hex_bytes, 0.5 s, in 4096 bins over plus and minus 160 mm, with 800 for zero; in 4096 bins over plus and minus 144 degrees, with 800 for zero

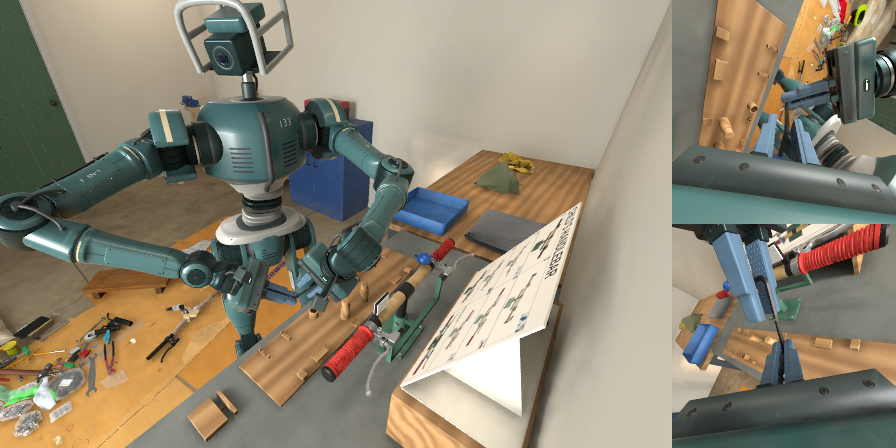R -102 494 526, 86 50 12, -12 42 -90, 4. L -61 452 516, -48 77 42, -69 -63 35, 21. Base. Camera 656, 0 49 87, 100 0 0

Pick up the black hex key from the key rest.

800800800800800800FF580080280B7FA801802FF5800800800
